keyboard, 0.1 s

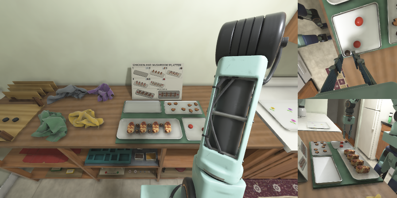R 387 613 373, -1 100 0, 0 0 100, 36. Base. Camera 1569, 0 68 73, 100 0 0

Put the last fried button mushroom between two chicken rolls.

-
